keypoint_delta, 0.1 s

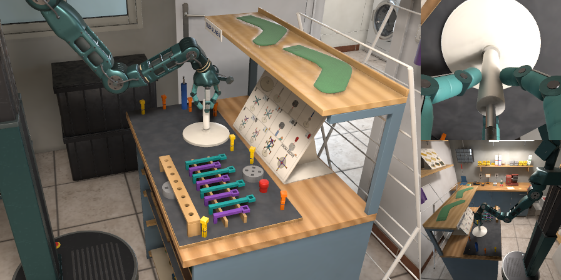R -10 700 1436, 0 100 0, -80 0 -60, 24, tips 0 -20 152, 17 10 152, -18 10 153. Base. Camera 834, 0 51 86, 100 -1 0

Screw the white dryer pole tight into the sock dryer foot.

R501501500487500517514500483t500499500i500500500m500500500 B500500500
